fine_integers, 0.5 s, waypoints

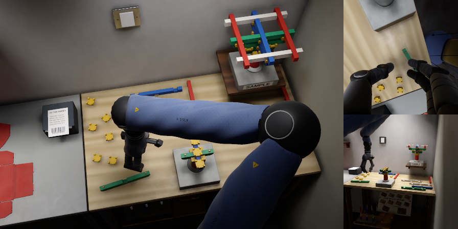R 593 -17 119, -4 1 -100, -100 -2 4, 34, tips 0 -29 177, 15 27 178, -15 28 178. Base. Camera 169 -286 1343, 44 15 -88, 30 -95 -1
59304,-1729,11864,22215,-21856,-564,3381,0,-2892,17658,1517,2722,17797,-1517,2757,17811,0,0,0

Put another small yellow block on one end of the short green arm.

59090,7802,5786,26706,-15841,-328,3415,0,-2901,17655,1517,2701,17819,-1517,2781,17817,3,4,4
